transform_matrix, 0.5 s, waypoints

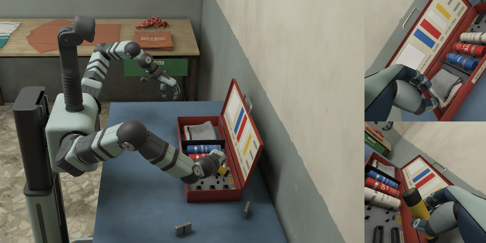R 564 -146 176, 15 45 -88, 52 72 45, 21, tips 13 21 104, 18 54 105, 3 55 105, -11 54 102. L 426 298 225, 9 -2 -100, -98 17 -9, 23, tips 13 -21 104, 18 -57 105, 3 -57 105, -11 -57 103. Base. Camera 316 -1406 1132, 8 85 -52, 100 -8 3
right matrix: -0.842 0.520 0.145 0.564 0.524 0.723 0.450 -0.146 0.129 0.455 -0.881 0.176; gripper: 0.021; thumb: 0.013 0.021 0.104; index: 0.018 0.054 0.105; middle: 0.003 0.055 0.105; ring: -0.011 0.054 0.102
left matrix: -0.174 -0.980 0.091 0.426 -0.985 0.173 -0.017 0.298 0.001 -0.093 -0.996 0.225; gripper: 0.023; thumb: 0.013 -0.021 0.104; index: 0.018 -0.057 0.105; middle: 0.003 -0.057 0.105; ring: -0.011 -0.057 0.103
base: 0.000 0.000 0.000

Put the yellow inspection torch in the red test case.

right matrix: -0.966 0.119 0.232 0.565 0.160 0.972 0.170 -0.072 -0.205 0.201 -0.958 0.140; gripper: 0.006; thumb: 0.013 0.045 0.096; index: 0.017 0.041 0.101; middle: 0.004 0.046 0.102; ring: -0.010 0.050 0.100
left matrix: -0.174 -0.980 0.091 0.426 -0.985 0.173 -0.017 0.299 0.001 -0.093 -0.996 0.225; gripper: 0.024; thumb: 0.013 -0.022 0.104; ring: -0.011 -0.058 0.103
